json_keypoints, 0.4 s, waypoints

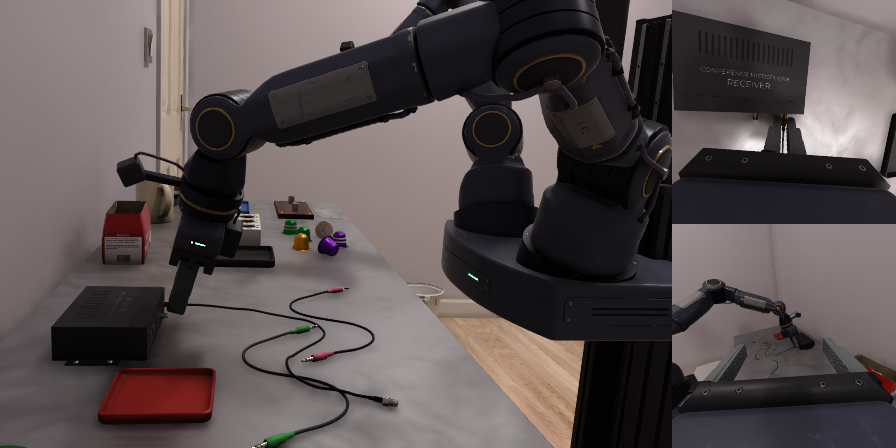R 397 -120 1074, 40 91 -7, 92 -40 1, 110. L 608 234 828, 26 -25 -93, -1 -97 25, 7. Camera 537 958 1058, -15 -97 -18, -99 14 6
{"right": {"points": [348.9, -229.6, 1082.4, 337.6, -93.9, 1073.5, 456.6, -146.2, 1074.3]}, "left": {"points": [576.6, 263.9, 939.7, 607.4, 221.1, 831.0, 607.7, 247.6, 824.1]}}

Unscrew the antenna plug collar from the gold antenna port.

{"right": {"points": [348.8, -229.8, 1082.3, 337.5, -94.1, 1073.4, 456.6, -146.4, 1074.3]}, "left": {"points": [575.3, 330.5, 895.0, 605.7, 232.7, 831.6, 605.7, 245.3, 815.5]}}
